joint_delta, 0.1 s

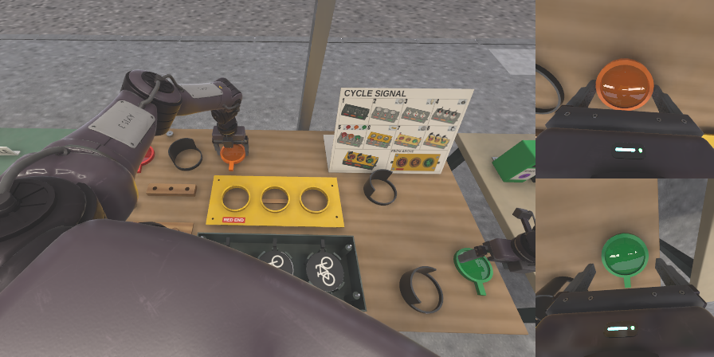R joints 81 44 -125 53 -51 17 -91, 540 -442 54, 0 0 -100, 33 -94 0, 110. L joints 72 35 -117 37 -53 18 -51, 561 424 21, 0 0 -100, 45 -89 0, 99. Torso joints 846. Base. Camera 119 32 743, 47 25 -85, 47 -88 0

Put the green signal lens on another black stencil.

R450464499437533519495500 L548573525638467437525494 B500500500
